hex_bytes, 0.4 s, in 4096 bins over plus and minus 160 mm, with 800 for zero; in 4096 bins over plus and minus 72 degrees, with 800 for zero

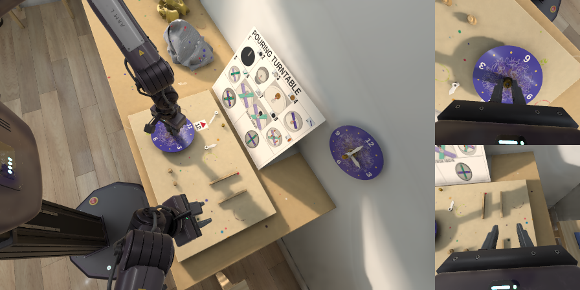R 3 643 90, 55 79 26, 44 0 -90, 39. L -117 705 388, 0 100 0, -83 0 55, 18. Base. Camera 767, 6 90 43, 100 -7 0

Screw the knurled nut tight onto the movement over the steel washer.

800800800800800800A437FC7FD7F9800800800B37800800800
